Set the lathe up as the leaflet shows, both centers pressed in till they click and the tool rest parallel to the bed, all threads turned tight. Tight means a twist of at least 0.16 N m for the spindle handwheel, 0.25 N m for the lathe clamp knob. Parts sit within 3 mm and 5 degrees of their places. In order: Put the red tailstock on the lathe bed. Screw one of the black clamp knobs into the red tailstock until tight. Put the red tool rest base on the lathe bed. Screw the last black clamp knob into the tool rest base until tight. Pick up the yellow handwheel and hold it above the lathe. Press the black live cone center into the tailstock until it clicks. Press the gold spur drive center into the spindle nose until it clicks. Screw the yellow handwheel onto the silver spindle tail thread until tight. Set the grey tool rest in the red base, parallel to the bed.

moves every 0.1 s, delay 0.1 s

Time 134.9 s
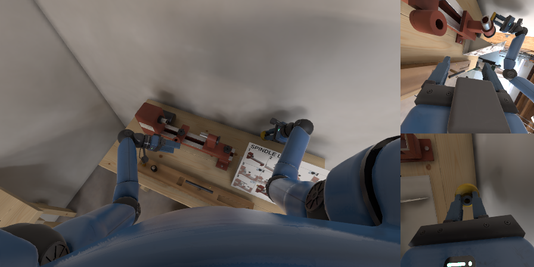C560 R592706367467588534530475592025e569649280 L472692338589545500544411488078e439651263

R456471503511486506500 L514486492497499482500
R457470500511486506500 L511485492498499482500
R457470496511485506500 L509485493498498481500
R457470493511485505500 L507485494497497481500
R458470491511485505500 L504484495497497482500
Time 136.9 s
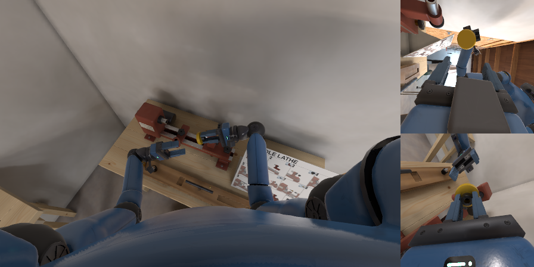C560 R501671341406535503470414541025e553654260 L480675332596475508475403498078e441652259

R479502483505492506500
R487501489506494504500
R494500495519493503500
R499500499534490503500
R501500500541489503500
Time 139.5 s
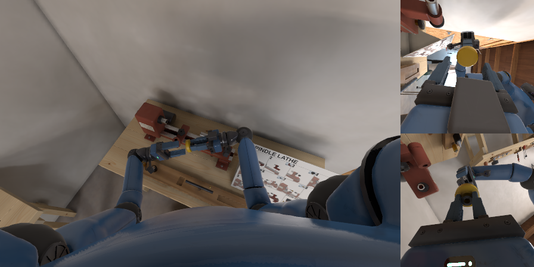C560 R490672333404526493502478402025e552654258 L480675332596475508475403498078e441652259

L501500500
L508499502
L514497504501501499500
L515496503
L513497502500500500500
L513497501
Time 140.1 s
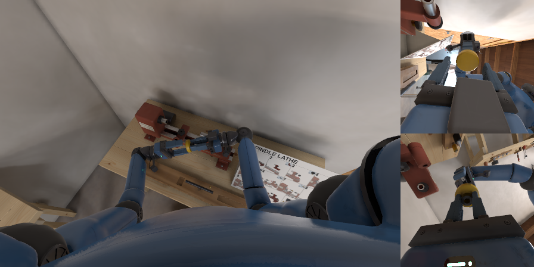C560 R490672333404526493502478402025e552654258 L485674333596474507474403498078e442652260

L514496501
L514495500
L511496500
L506498500
hold
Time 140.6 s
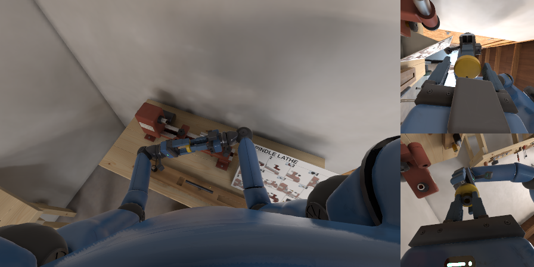C560 R490672333404526493502478402025e552654258 L492672334596474507474403498078e444652258

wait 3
L500500499500500500460
L500500500500500500460
L500500500500500500460
hold
L500500500500500500460
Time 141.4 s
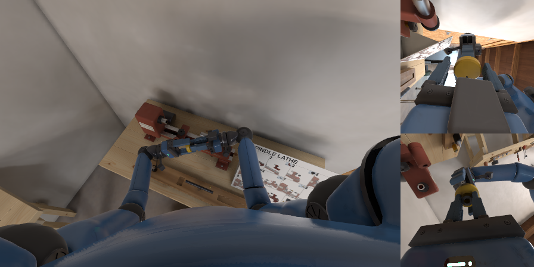C560 R490672333404526493502478402025e552654258 L492672334596474507474403498075e444652258

L500500500500500500460
L500500500500500500490
L500500499500500500490
L500500499500500500490
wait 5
R500499500500500500531
hold
hold
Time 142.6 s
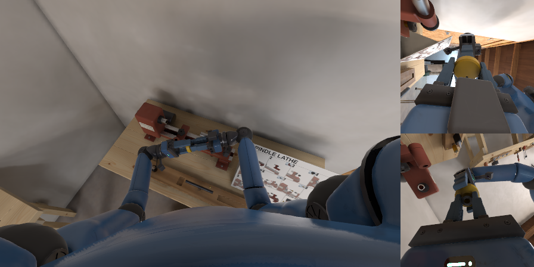C560 R490672333404526493501478402025e552654258 L492672334596474507474404498057e444652258

L501500500500500501500
hold
hold
hold
hold
R503499500 L499500500
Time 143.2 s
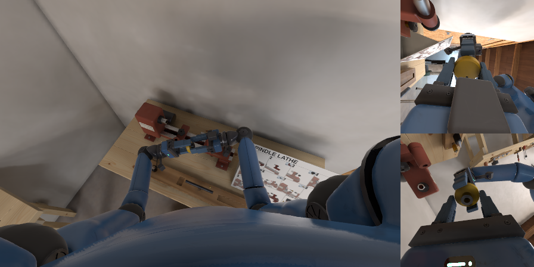C560 R490672333404526493501478402056e552654258 L493672334596475507475403498057e444652258

R507498500 L497501500
R513496501 L494501500
R520494503 L490502499
R525493505500501499500 L487503499500499501500
R525492505499502498500 L486504500500498502500
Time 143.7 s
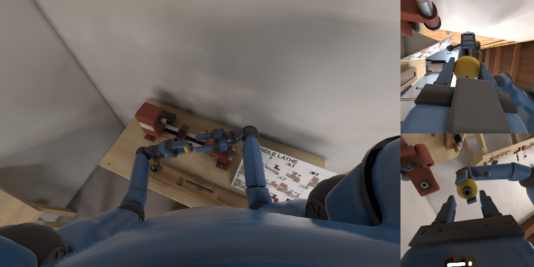C560 R497670335404526493501478402056e552654258 L489673334596475508475403498057e443652258

R519494503 L489503499500498502500
R509497501
R501500498500499501500 L502499500500501499500
R495502495501498502500 L507497500500502498500
R494502495 L507497500500502498500
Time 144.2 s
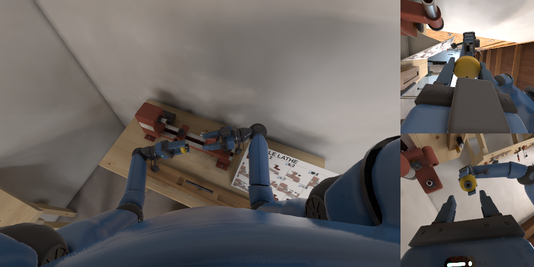C560 R504668335404527494500477403056e553654260 L486674334597476509476403497057e442652258

R497501498501499501500
L501499499
hold
hold
B500502499
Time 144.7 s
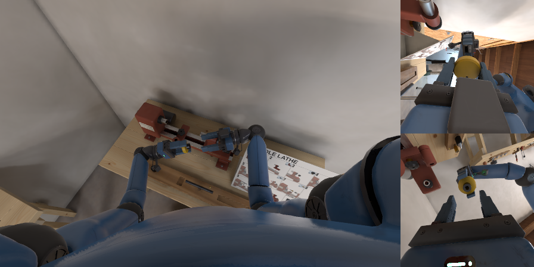C560 R502669334404526493502479402056e553654259 L488673333596475508475403498057e442652258

B500506497
B500513493
B500519489
B501526485
B501532482
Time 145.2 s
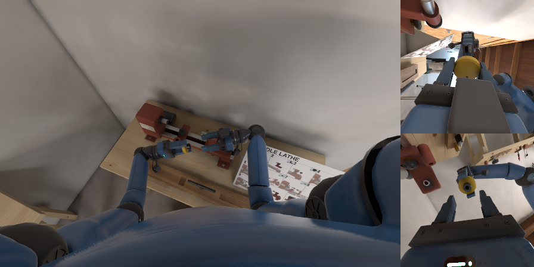C560 R502669334404525493502479402056e553654259 L487673333597475508475403498057e443652258

B501537479
B501541476
B502546473
B503551470
B503554468
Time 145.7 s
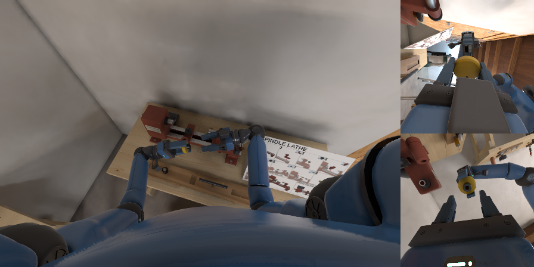C560 R502669334404525493502479402056e555654260 L487673333596475508475403498057e444652258

B503557467
B503560466
B503561464
B503562463
B503562463
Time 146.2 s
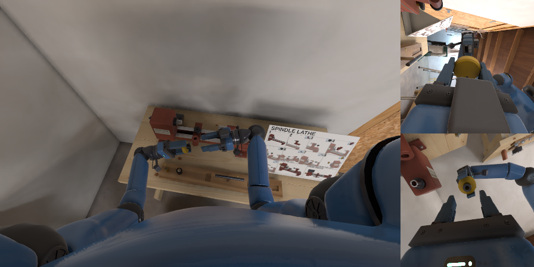C560 R502669334404526493502479402056e556654260 L488673333596475508475403498057e446652258

B503562464
L500500501 B503561465
B503560465
B503558466
B503555468
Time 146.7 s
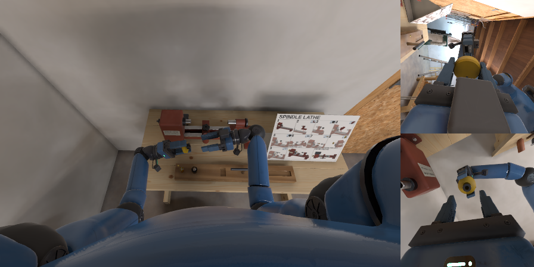C560 R502669334404526493502479402056e556654260 L488673334596475508475403498057e446652258

B502550471
B502546473
B502541476
B501537478
B501531482
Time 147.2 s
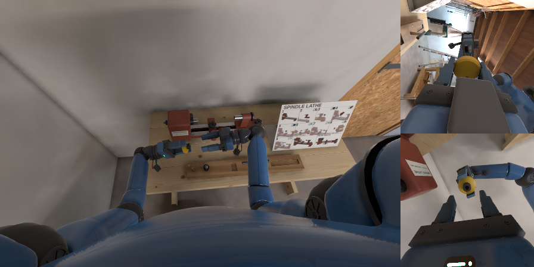C560 R502669334404526493502479402056e555654260 L488673334596475508475403498057e445652259

B501526485
B501519489
B500513492
B500506496
hold
